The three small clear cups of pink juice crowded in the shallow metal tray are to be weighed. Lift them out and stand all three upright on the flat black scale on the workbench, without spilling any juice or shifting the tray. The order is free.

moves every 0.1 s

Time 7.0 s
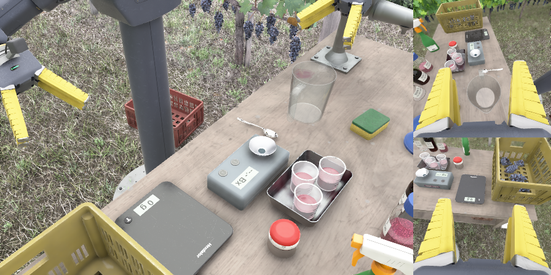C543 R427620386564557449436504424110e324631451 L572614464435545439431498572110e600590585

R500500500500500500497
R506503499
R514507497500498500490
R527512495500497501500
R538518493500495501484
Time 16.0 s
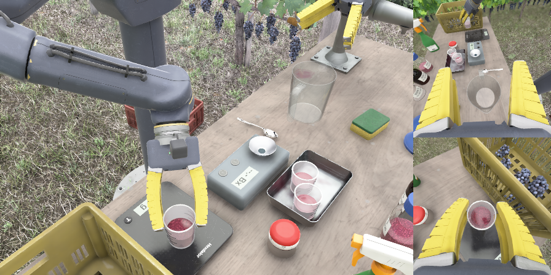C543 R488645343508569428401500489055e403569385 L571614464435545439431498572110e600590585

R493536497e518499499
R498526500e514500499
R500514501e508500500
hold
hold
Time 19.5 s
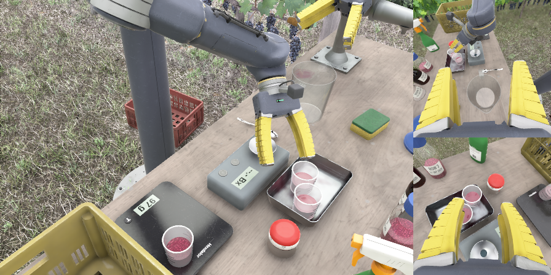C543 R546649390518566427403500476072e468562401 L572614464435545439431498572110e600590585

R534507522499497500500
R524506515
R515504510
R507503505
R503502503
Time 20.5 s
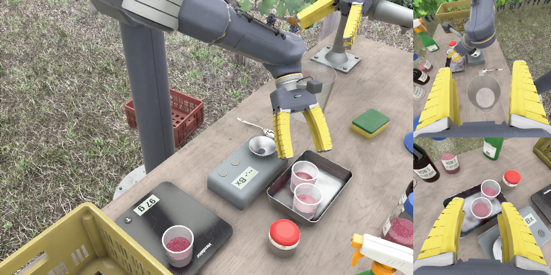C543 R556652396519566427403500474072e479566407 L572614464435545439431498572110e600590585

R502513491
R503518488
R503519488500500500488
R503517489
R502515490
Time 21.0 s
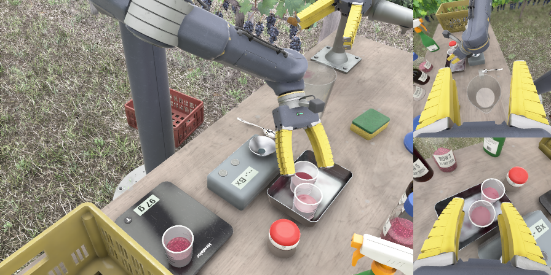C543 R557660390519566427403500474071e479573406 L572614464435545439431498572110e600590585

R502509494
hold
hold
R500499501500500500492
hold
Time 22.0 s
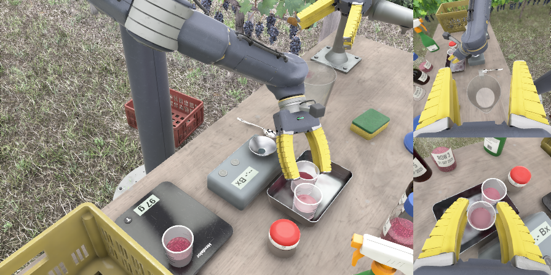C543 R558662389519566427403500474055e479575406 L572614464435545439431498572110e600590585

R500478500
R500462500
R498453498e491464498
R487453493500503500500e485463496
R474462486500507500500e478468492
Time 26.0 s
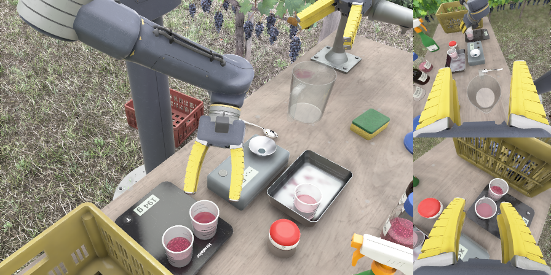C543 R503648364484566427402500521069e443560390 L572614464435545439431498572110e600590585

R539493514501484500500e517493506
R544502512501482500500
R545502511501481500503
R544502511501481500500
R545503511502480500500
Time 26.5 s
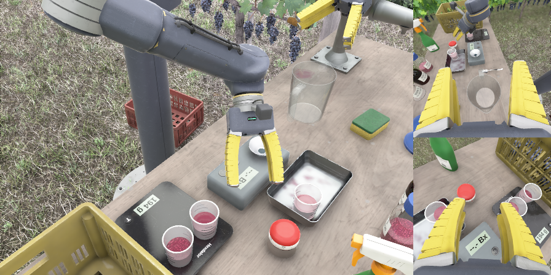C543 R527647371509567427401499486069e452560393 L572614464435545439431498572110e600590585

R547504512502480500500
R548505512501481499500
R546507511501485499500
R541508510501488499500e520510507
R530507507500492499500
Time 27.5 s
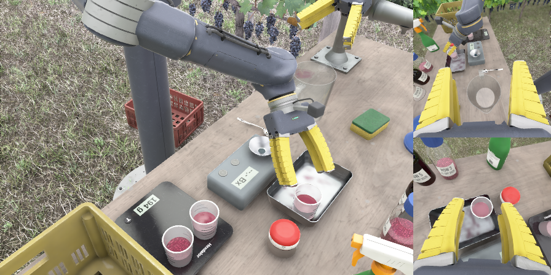C543 R554652379530569434409500458073e464567397 L572614464435545439431498572110e600590585

hold
R502506496
R504513492
R505519490
R506519490500500500488
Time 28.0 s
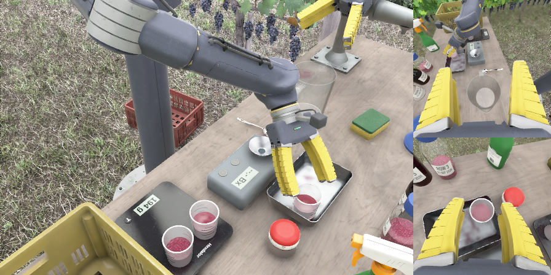C543 R555657375530569434409500458073e465571397 L572614464435545439431498572110e600590585

R505518490
R504515492
R502509495
hold
hold
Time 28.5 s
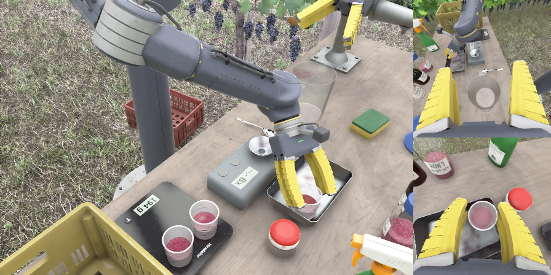C543 R557662372530569434409500458061e466577398 L572614464435545439431498572110e600590585

R500500500500500500492
hold
hold
R500500500500500500496
hold
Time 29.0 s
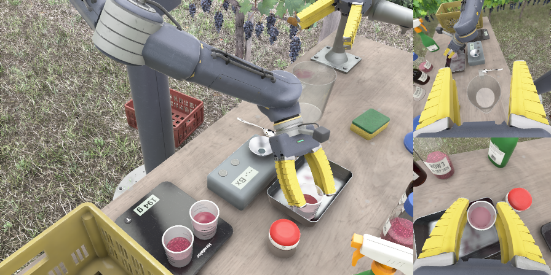C543 R557662372530569434409500458055e467577398 L572614464435545439431498572110e600590585

hold
hold
hold
R500490500
R500478500
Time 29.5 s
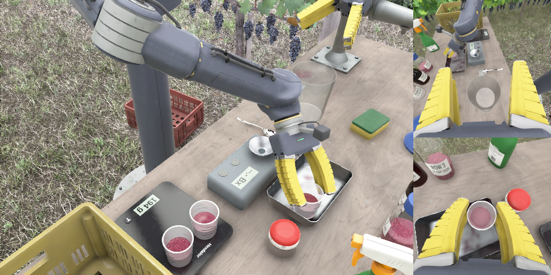C543 R557660372531569434409500458055e466576398 L572614463435545439431498572110e600590585

R500461500e493472499
R498453500e490466498
R486453499500497500500e476465493
R471463497500494500500e460470487
R455478494500491500500
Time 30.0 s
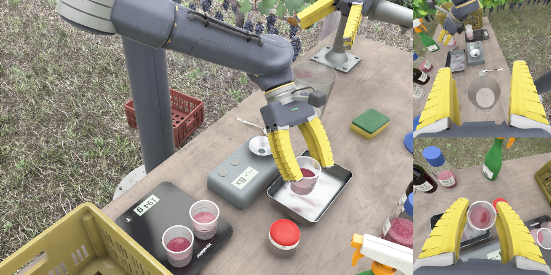C543 R549639372535568436412500452055e456561395 L571614464435545439431498572110e600590585

R447491494501490500500
R443498494501489500500
R443499494500489500500e429500487
R443499495500489500500e425508490
R443499495501489500500e420518494
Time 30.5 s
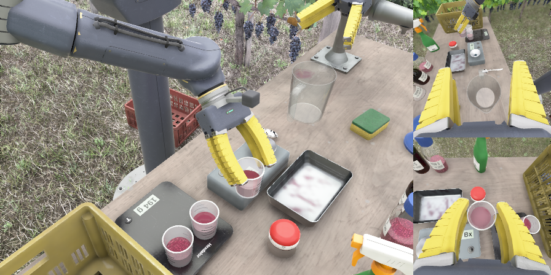C543 R520637369546569444423500436055e420560386 L572614464435545439431498572110e600590585

R442499494501489500500e416526500
R443498494500489500500e417525507
R443498494500489500500e419526514
R444499494500489500500
R447506494500490500500
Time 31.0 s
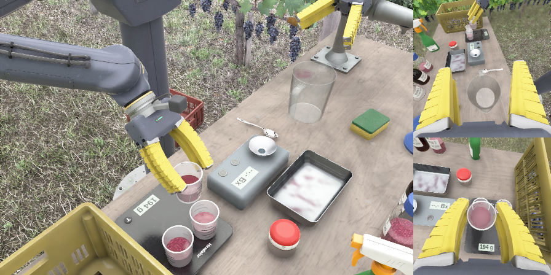C543 R490637365556569454437500422055e377572390 L571614463435545439431498572110e600590585

R454514495500491500500
R470528497500494500500
R487538498
R498536500
R500527501
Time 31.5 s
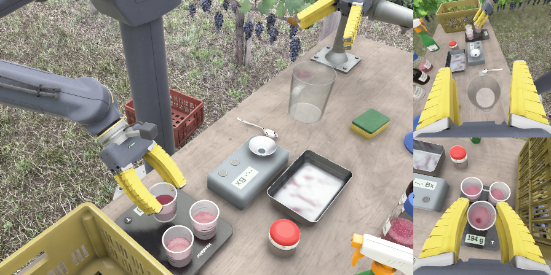C543 R480652364560569458443500418055e364580395 L572614464435545439431498572110e600590585

R499513500
R500504500
hold
R500500500
R500501500
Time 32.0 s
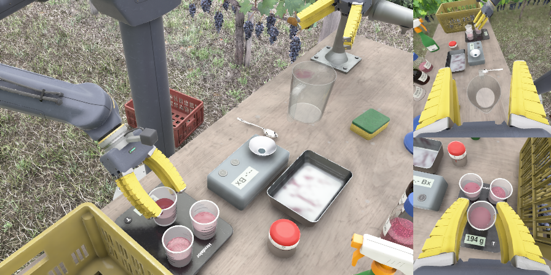C543 R480654364559569458443500418055e365580395 L572614463435545439431498572110e600590585

R500505500
R500509500e501506500
R499511499e501508500
R499511499500500500513e501507500
hold
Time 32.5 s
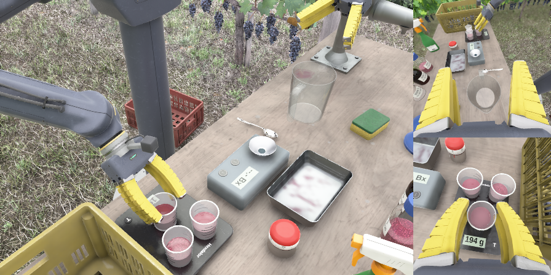C543 R479659364559569458443500418055e365583395 L572614464435545439431498572110e600590585

R500502500
hold
hold
hold
R496493503
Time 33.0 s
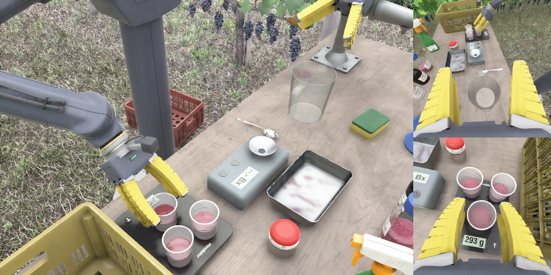C543 R479659364559569458443500418068e365583395 L572614464435545439431498572110e600590585

R492484506500500500504
R485474510
R480467514501500501520
R475463517
R474463519501500502535
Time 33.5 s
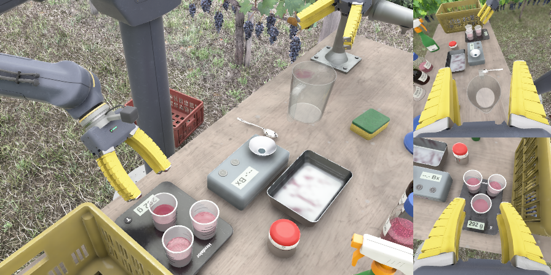C543 R469643371559570459442500418068e353582401 L572614464435545439431498572110e600590585

R474465519502500502500
R476468518502500502540
R481476514501499502540
R487484509501499502540
R494492504501500501500
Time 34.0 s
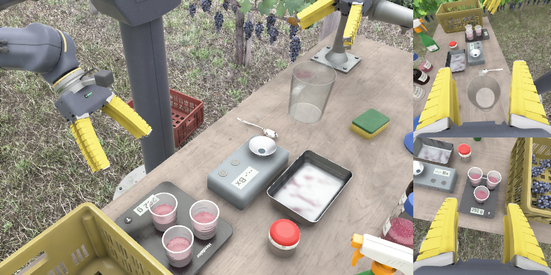C543 R459631378556573461443500418100e341583411 L572614464435545439431498572110e600590585

hold
hold
hold
hold
hold
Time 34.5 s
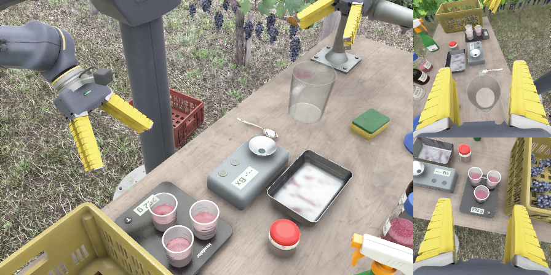C543 R459630378556573461443500418110e340583411 L572614464435545439431498572110e600590585

hold
hold
hold
hold
hold
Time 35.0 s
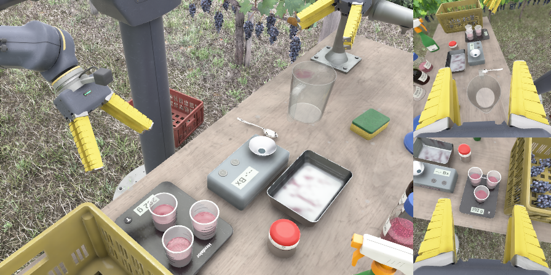C543 R459630378556573461443500418110e340583411 L572614464435545439431498572110e600590585

hold
hold
hold
hold
hold
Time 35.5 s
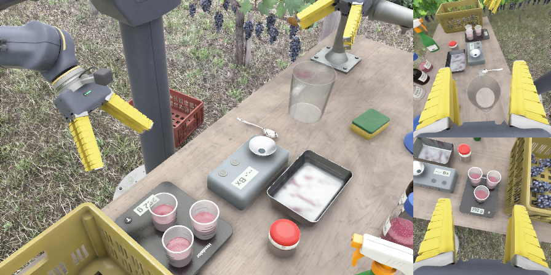C543 R459630378556573461443500418110e340583411 L572614464435545439431498572110e600590585

hold
hold
hold
hold
hold
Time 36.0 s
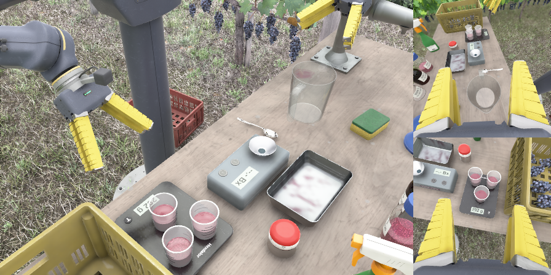C543 R459630378556573461443500418110e340583411 L572614464435545439431498572110e600590585

done
